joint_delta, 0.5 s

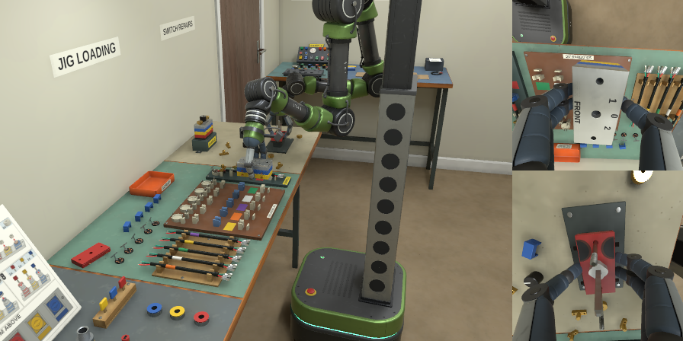R joints -24 -23 122 -16 -62 -155, 365 -120 57, 0 0 -100, -100 -4 0, 43, tips 0 -30 145, 12 30 147, -12 30 147. L joints 54 -8 130 -22 -88 -150, 257 531 177, 0 0 -100, 0 100 0, 42, tips 0 29 145, 12 -30 147, -12 -30 147. Torso joints 704. Base. Camera -149 1706 743, 29 -86 -41, -95 -31 -2

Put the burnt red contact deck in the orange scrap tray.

R499503539505460488485t500516496i500486497m500486497 L501505497501491496486t500479493i500518495m500518496 B500500500
